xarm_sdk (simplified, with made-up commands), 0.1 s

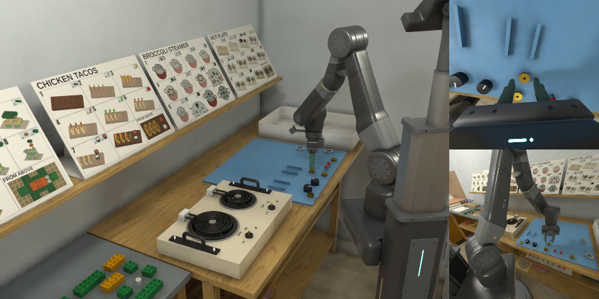R 426 171 56, 0 0 -100, 96 -26 0, 39. Base. Camera -1192 588 830, 92 -3 -39, -4 -100 -3
arm.set_servo_cartesian([426.3, 171.5, 55.7, 179.9, 0.1, 74.7])
arm.set_gripper_position(298)
base.move(0.0, 0.0, 0.0)

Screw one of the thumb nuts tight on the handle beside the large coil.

arm.set_servo_cartesian([426.0, 171.2, 41.1, 179.9, 0.1, 74.7])
